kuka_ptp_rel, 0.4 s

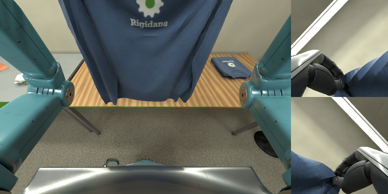R joints 70 25 -14 129 9 -85 27, 516 -233 682, 93 -1 -37, 37 -1 93, 0, tips 15 43 122, 20 57 125, 3 57 124. L joints 70 13 -14 129 1 -89 19, 512 195 682, 93 -1 -37, -37 0 -93, 0, tips 12 -44 122, 20 -55 125, 4 -56 125. Torso joints 389. Base. Head 0 52. Camera 118 0 639, 62 0 -79, 0 -100 0

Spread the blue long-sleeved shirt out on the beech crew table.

R: PTP_REL {A1 -1.48, A2 1.07, A3 0.31, A4 -8.60, A5 -1.05, A6 10.11, A7 -1.45}
R: GRIP(0.3)
L: PTP_REL {A1 2.15, A2 -0.56, A3 -6.41, A4 -4.23, A5 -3.54, A6 1.37, A7 4.79}
